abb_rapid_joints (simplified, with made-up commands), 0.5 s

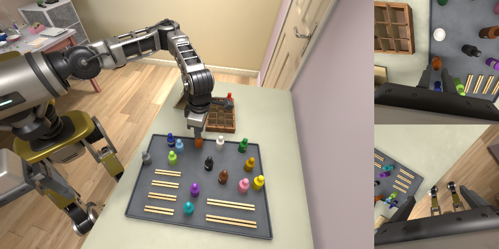R joints 115 11 -90 85 114 -97 76, 403 16 267, 0 0 -100, 0 -100 0, 110. L joints 25 91 -27 112 -90 87 56, 342 434 88, 0 1 -100, 56 -83 -1, 25. Torso joints 375. Base. Camera 623 184 560, -54 38 -75, 62 79 -4
T_ROB_R: MoveAbsJ [115.2,10.6,-89.8,85.5,114.4,-96.6,76.4], v10, fine, tool0;
T_ROB_R: g_MoveTo 110.0;
T_ROB_L: MoveAbsJ [24.5,91.1,-27.5,112.0,-90.3,87.2,55.8], v10, fine, tool0;
T_ROB_L: g_MoveTo 25.5;
Set_torso [374.7];
Set_base [0.0,0.0,0.0];

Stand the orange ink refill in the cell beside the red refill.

T_ROB_L: MoveAbsJ [22.6,90.5,-29.6,111.8,-92.4,83.7,56.0], v50, fine, tool0;
Set_base [0.1,0.0,0.0];
